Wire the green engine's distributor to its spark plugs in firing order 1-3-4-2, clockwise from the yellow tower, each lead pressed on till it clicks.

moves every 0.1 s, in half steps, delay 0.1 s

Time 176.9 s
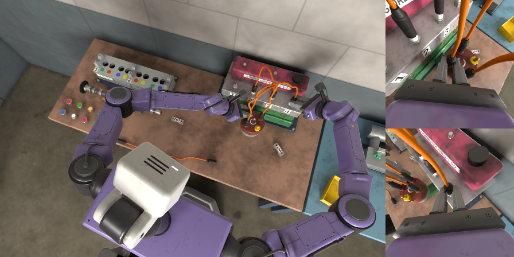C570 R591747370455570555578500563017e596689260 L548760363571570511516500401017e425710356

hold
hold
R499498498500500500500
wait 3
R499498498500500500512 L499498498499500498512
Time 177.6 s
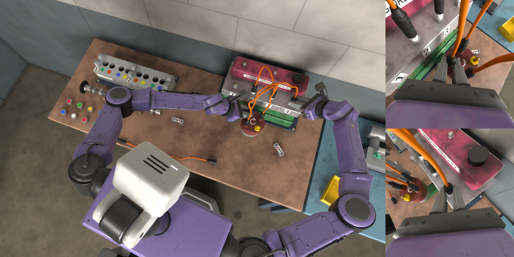C570 R591747370455570555578500563017e596689260 L548760363571570511516500401017e426710356

hold
L497500499
hold
R504500494498498496500 L491498500500502504500
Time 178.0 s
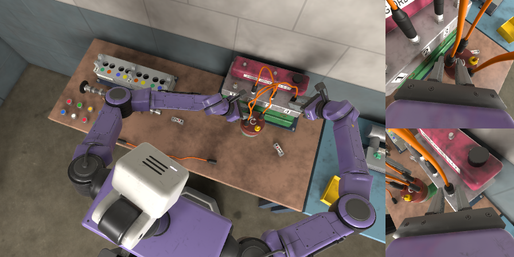C570 R590747370455570555578500563029e596689260 L548759363571569511516500401029e425710356

R517492479492494488500 L472492497500504515500
R528480459488490477500 L445482494501506528500
R537470440483488468500 L416474489503508536500
R532468424481486462500 L395470486503510540500
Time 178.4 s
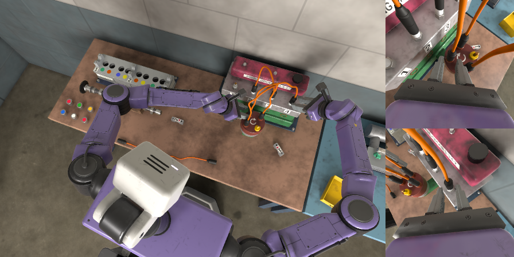C570 R593745366459576551575497566029e596687259 L543758363565575510514502401029e424707357

R519472415480484461500 L378474482503512545500
R498478411478484461500 L367480483503512547500
R473490411479484463500 L358490482503512547500
R453498414479486463500 L354500482503510545500e434454499
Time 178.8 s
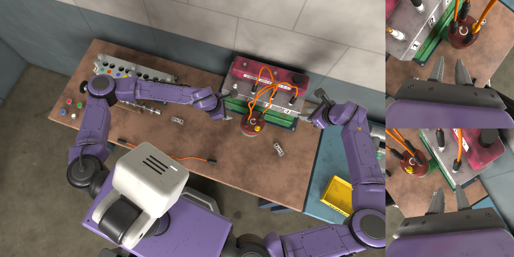C570 R596741353473588539568488573029e599678251 L523753361545589509507507400029e416695360

R435510418482486464500 L352510483502510543500
R422516423483488466500 L352516483504510542500
R411524428481488467500 L352522483503510540500
R405528435481488467500 L354524482503510540500
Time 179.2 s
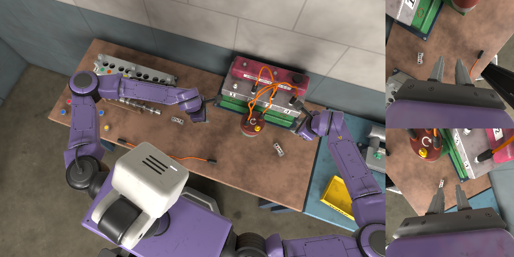C570 R585742339490595528559483579029e599673242 L499755358524597509499509400029e405688360

R400532444481490467500 L355526484502508539500
R397536450482490469500 L355528484502508539500
R395542457482490469500 L355532484502508539500
R392548460480490470500 L357534483502508539500
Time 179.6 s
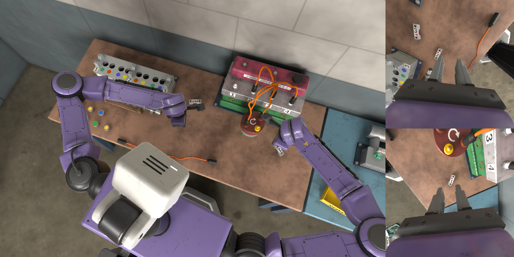C570 R571747331505598519552482583029e598669245 L478758356506599510493510401029e393683357

R392552465480490470500 L357536485504508538500
R390554470480492470500e439488633 L357536485504508538500e445500470
R391556476480492470500e421502643 L358538487504508538500
R388560480477492469500 L359540484503508540500
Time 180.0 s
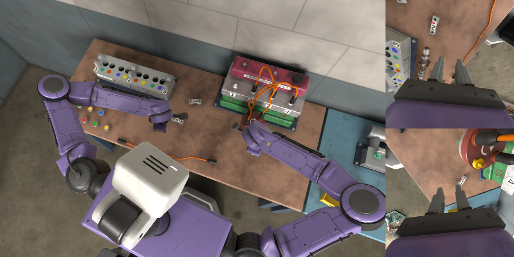C570 R551756324524597507543483588029e591664263 L452765353483598512485510402029e383682352

R390564484477490469500 L362544485503510540500
R391566485477490469500 L364546484503510540500
R392570489477490469500 L366548485503510540500
R395572490476490467500 L369550486504510542500
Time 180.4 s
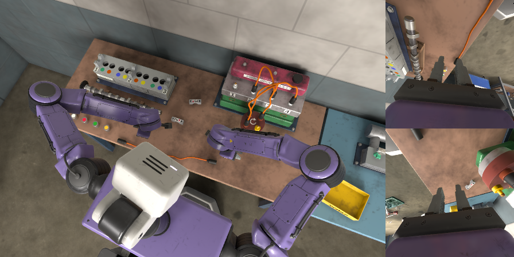C570 R533767321541591496536488592029e573667288 L429772351463592515478507403029e376682348

R398576493476490465500 L374554488504510544500
R407578493474488466500 L384558491503510545500
R420578497474488466500e342592544 L398560493503510545500e542526530
R437568495478488470500 L421554494503508540500
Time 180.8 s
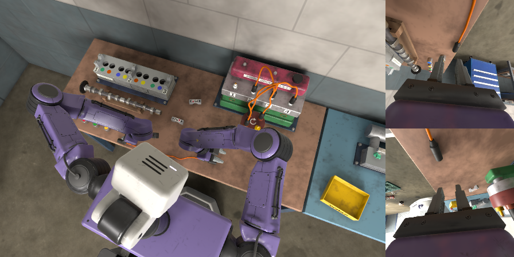C570 R519778320557581487530494595029e546679304 L411780349446582519472504404029e375684347

R462544497487492480500e422562506 L454536494502506525500
R484518498494496492500e468534501
R497504499 L497502497
hold
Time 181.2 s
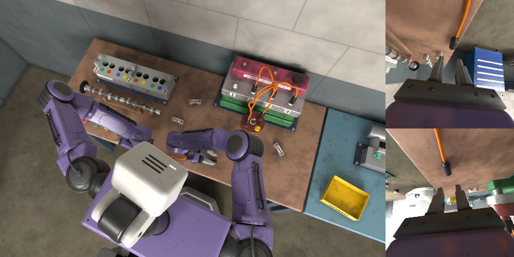C570 R510786320569570482525501597029e530690307 L401787348433571522468500405029e381688351

hold
R500514504500498500500e504518498 L487516501500504500500
R499530507502496499500e503536497 L477532504498508501500
R498540505e502550495 L477542502
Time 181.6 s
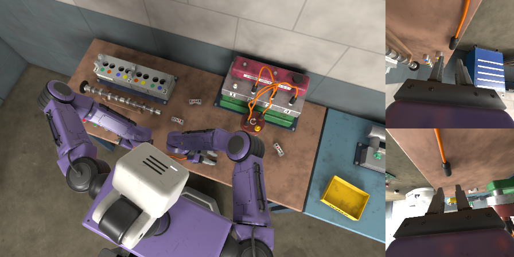C570 R510787320568571482524501597029e530691307 L400788348433571523467500406029e381688351

R499542503e507552492 L488540503
R500540500e507552490 L496540500
R500540500e510552489 L500540500
R500536500e506544489 L502536499
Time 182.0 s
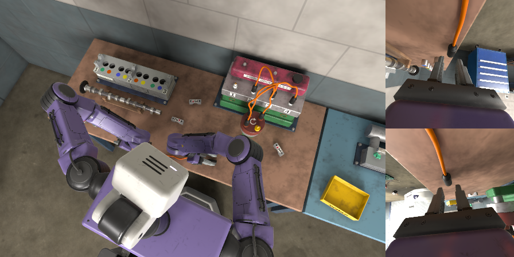C570 R510794321569571484523500597029e531700306 L398795349434571524465499406029e382691351

R500532500e502536490 L501530497
Re499524494 L500518500
L500510500
R500502500
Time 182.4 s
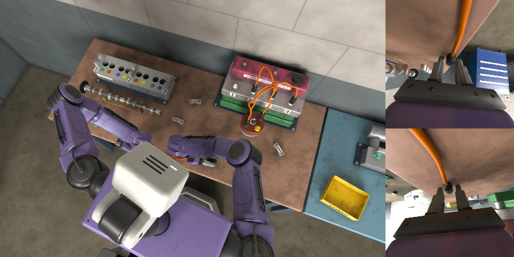C570 R510799321569571484523500597029e531706304 L398799349434571524465499406029e384695352

hold
hold
R500500500500500500471 L500500500500500500471
hold
hold
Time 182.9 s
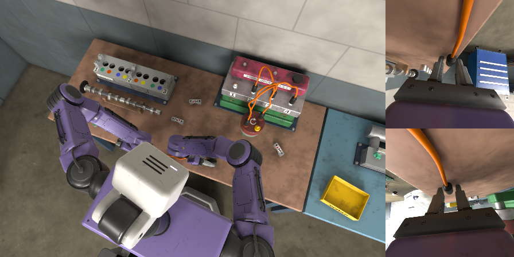C570 R510799321569571484523500597021e531707304 L398800349434571524465499406018e384695352

hold
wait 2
R496478502510508509500 L505478498499496487500
R491454504522514519500 L512456497496492476500
R492428506529522526500 L520432500493488466500
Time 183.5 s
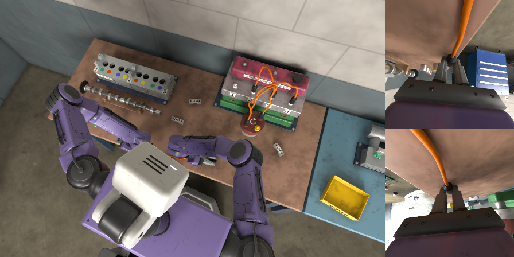C570 R510799321568571484524499597017e532706304 L398799349434571524465499406017e384695352

R495418502530524528500 L529420500494488463500
R505414502530524528500 L539416509494488461500
R516416502532524527500 L551418517495488460500
R530422500532524527500 L565422528494488461500
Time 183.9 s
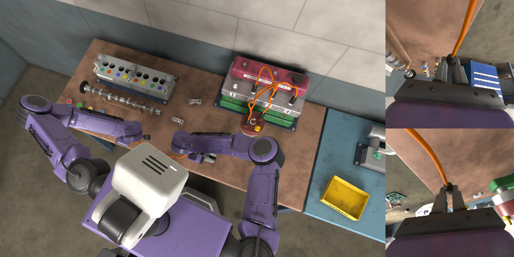C570 R509785322553585491538486591017e547698303 L403785349452586516473503404017e365687339

R543430498532524527500 L578426537495488460500
R554438498530524528500 L594430543495488460500
R561444499530524528500 L607434548497488460500
R562448501530524528500 L616438549497488460500
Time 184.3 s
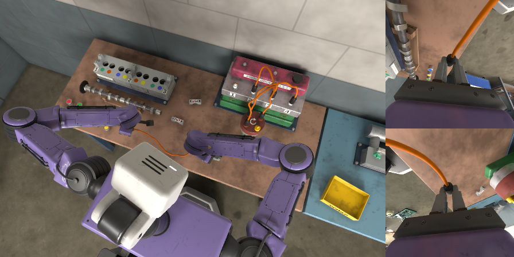C570 R516773322537593501553477581017e566691296 L416773355471595511480505402017e357688329

R562452501530524528500 L623440550497488460500
R563458503529522526500 L629444548497488460500e544466550
R561462504529520526500 L631446549498490461500e546470549
R562466505528520525500 L633450548498490461500
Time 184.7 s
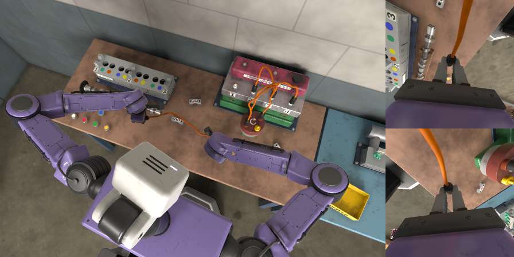C570 R526765322523596514568474569017e584689280 L436763363493599508488507401017e363682336

R560468506527520525500 L635452547498490461500
R559468509527520525500 L635454547498490461500
R557470510527520525500 L637456546498490461500
R555472510527520527500 L637458546498490461500
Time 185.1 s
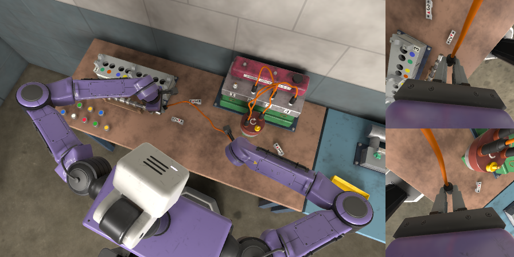C570 R535760323512596526577475558017e595690261 L456756370511599507495508400017e372677344

R554474513527520527500 L637460546498490461500
R553476516527520527500 L637460546498490461500
R552476518529520526500 L639462545498490461500
R551478521529522526500 L639464545500490461500
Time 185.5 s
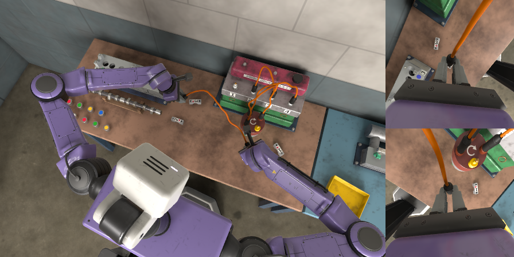C570 R545755325500591541588480543017e600692243 L481748378533594507503506400017e383676351

R550478524529522526500 L639466545499490459500
R545480528528522529500 L638468544499490459500
R543480531531524530500 L632470542498488457500
R534484537531524530500 L626476538498488457500
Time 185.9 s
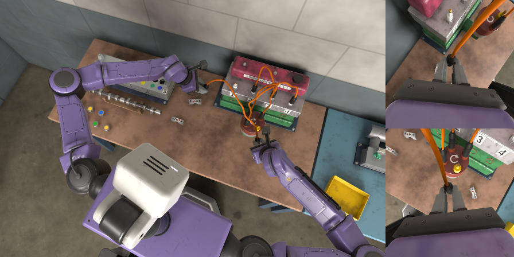C570 R553751329493582556595489529017e600692229 L504742385553584508509504400017e395678357

R528486538530522528500 L611480532497488460500
R516490530520514520500 L575488521498492470500
R507496516511508510500 L538496511
L511500506
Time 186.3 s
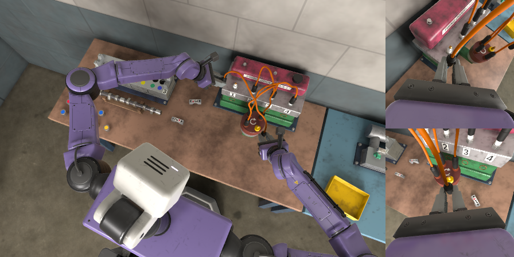C570 R558749335489571569599500517017e600692223 L521739390569572510515500401017e404683359

hold
hold
hold
hold
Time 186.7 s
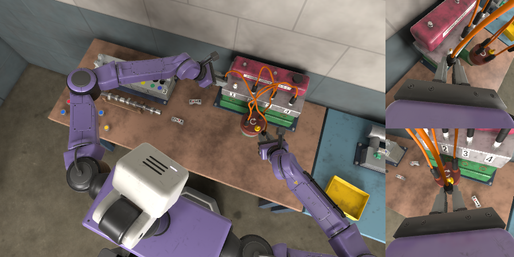C570 R558749335489571570599500516017e600693223 L522739390570571511516499401017e405684360

L500502500
L499502498
L499502498
hold
hold
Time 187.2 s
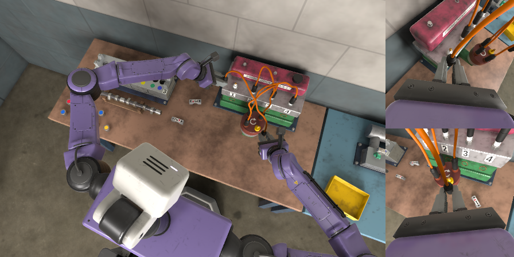C570 R558749335489571570599500516017e600693223 L522739390570571511516499401017e405684360

R496504530 L531504506502500499500
R491508559503500501500 L560506511501500497500
R491514572 L573512511
R493518562 L564516511501500497500
R495520537 L540518506
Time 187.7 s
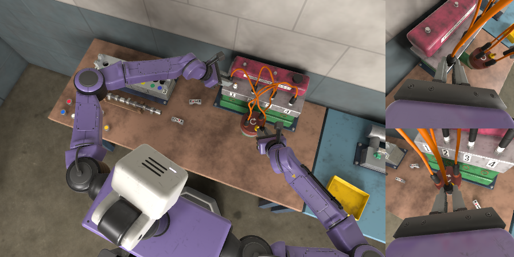C570 R556750342489570570599500516017e600694231 L529740391570570511515500401017e412685360

R496518515 L518518501
R497520503 L502520499
R499524498 L497524499499500503500
R503528501496502500500e498514505 L499530503
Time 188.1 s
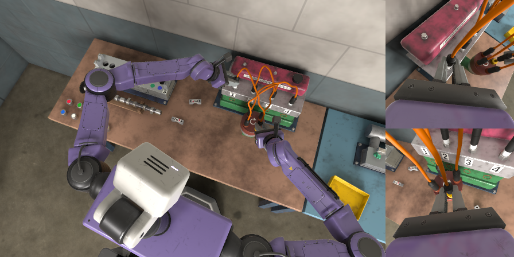C570 R556754347489570571599500516017e600696236 L534743392571570511515500401017e417687361

R504528500 L501532502498500505500
R503522503494502501500 L501524502497500503500
R505518502
hold
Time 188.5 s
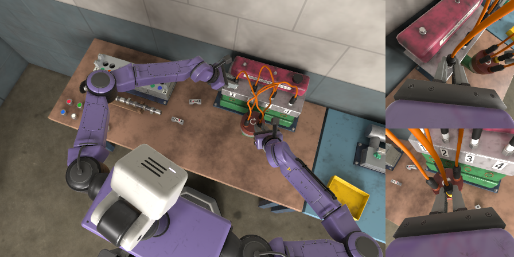C570 R556757347489570570599500515017e600698237 L534747392570571511515500401017e418689361

hold
R505518502 L502520504
R505526502 L502528504498500505500
R506532504494502501500 L502534504
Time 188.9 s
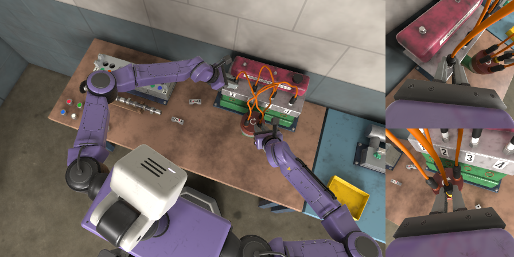C570 R556757347489571570599501515017e600698237 L534747392570570510515499401017e418689361

R506538504491502500500 L502540504497500508500
R508542503489502500500 L500546504495500509500
R508548503487502501500 L501548506
R508550503 L501554506493500510500
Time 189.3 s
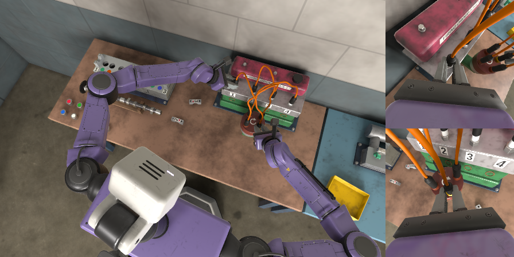C570 R556759347489570570599500515017e600698237 L534748392570570511515500401017e419690361

R509552505487502501500 L501560506494500511500
R509554505
hold
hold
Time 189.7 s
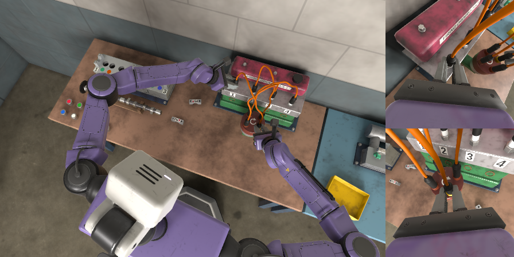C570 R556759347489570571599500515017e600699238 L534748392571570511515501401017e419691361

R508540503489500500500 L502546504493500510500
R505526502494500501500 L501530502496500506500
R503512501497500499500 L501514502497500503500
R500498500500500500500 L500500500500500500500
R500496500 L500498500
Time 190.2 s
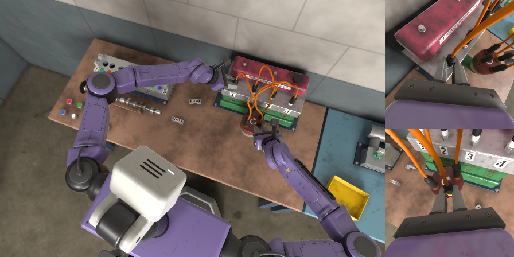C570 R556759347489570571599500515017e600699237 L534748392571570511515501401017e418690361

hold
R500496500502500499500
hold
L499496498
hold
